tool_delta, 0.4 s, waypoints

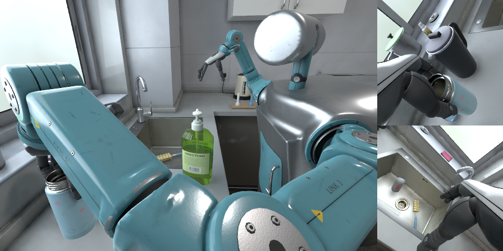R 119 167 1017, 0 100 0, -100 0 6, 96, tips 15 -12 123, 21 106 124, 4 106 125. L -242 249 298, 4 100 -3, 81 -5 -58, 57, tips 16 -8 125, 21 -81 125, 3 -80 125. Base. Camera 695, -1 39 92, 100 1 0

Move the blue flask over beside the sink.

R500500500t500500500i500500500m500500500 L619475506499501550485t503458490i499529493m501516496 B500500500
